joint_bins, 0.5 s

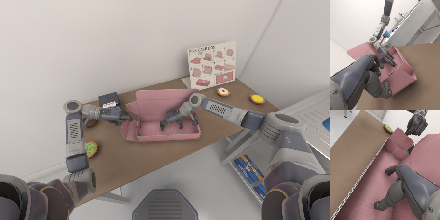R joints 31 69 -98 71 108 -55 -65, 485 -41 16, -2 3 -100, -4 100 3, 96, tips 15 -7 123, 23 106 124, 6 103 126, -10 40 66, -21 39 60. L joints 40 31 -20 76 81 -108 -89, 461 196 101, 15 -49 -86, 2 87 -50, 27, tips 16 -18 106, 16 -76 108, 6 -43 74, -10 -40 66, -21 -39 59. Torso joints 573. Base. Head 0 50. Camera 106 -1 630, 64 0 -77, 0 -100 0

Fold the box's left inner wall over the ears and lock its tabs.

128 128 128 128 128 128 128 255 128 128 128 128 128 128 128 129 127 128 128 128 128 128 128 128 128 128 128 128 128 128 73 128 129 128 128 128 128 128 128 128 128 128 128 128 128 128 128 128 128 128 128 128
